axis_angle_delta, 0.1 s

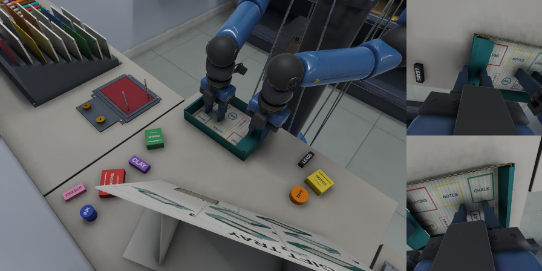R 368 -144 814, 0 0 -100, -7 -100 0, 40. L 377 13 843, -1 -4 -100, -5 -100 4, 29. Base. Camera 818 134 1384, -50 -35 -79, -62 79 4

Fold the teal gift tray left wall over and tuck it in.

right position: 0.0 0.0 -0.6; rotation: 0.92 0.39 0.10 0.2
left position: 0.1 0.1 -0.5; rotation: 1.00 0.02 0.00 3.5; gripper: 2.9
base: 0.0 0.0 0.0
